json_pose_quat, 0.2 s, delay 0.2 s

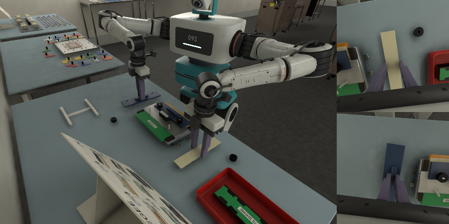R 369 -131 900, 0 0 -100, 31 95 0, 13. L 472 273 885, 0 -1 -100, 22 98 -1, 39. Base. Camera 915 506 1404, -62 -52 -59, -65 76 0
{"right": {"position": [0.369, -0.131, 0.900], "rotation": [0.002, -0.154, -0.988, 0.000], "gripper": 0.013}, "left": {"position": [0.472, 0.273, 0.885], "rotation": [0.001, 0.110, 0.994, -0.003], "gripper": 0.039}, "base": [0.000, 0.000, 0.000]}

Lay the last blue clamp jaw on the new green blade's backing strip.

{"right": {"position": [0.314, -0.127, 0.930], "rotation": [-0.001, -0.514, -0.858, 0.002], "gripper": 0.000}, "left": {"position": [0.472, 0.273, 0.886], "rotation": [0.002, 0.110, 0.994, -0.003], "gripper": 0.033}}
